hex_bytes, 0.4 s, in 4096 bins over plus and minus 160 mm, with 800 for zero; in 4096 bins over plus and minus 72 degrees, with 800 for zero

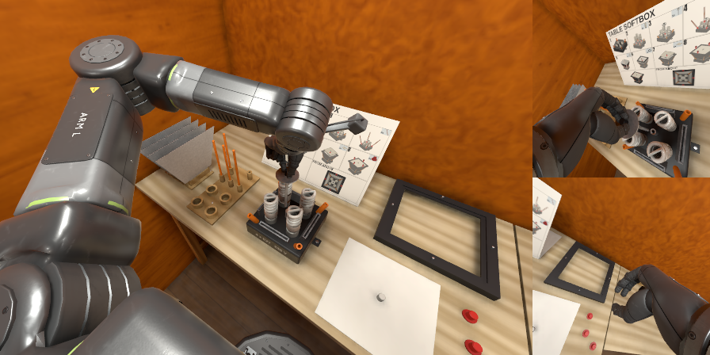R 439 254 145, 0 100 0, 72 0 70, 20, tips 15 29 124, 24 64 125, 6 64 125, -10 40 66, -21 40 59. L 49 352 376, -1 100 0, 16 0 -99, 6, tips 15 -34 124, 23 -54 125, 6 -56 125, -10 -42 58, -21 -41 52. Base. Head 30 43. Camera 1395, -1 71 71, 100 2 0

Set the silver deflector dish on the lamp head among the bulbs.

7FE802801800800800CB180080080080080080080080080080080080080080080086F84587F8117F2801FFF800800800800800800800800800800800800800800800800800800800800
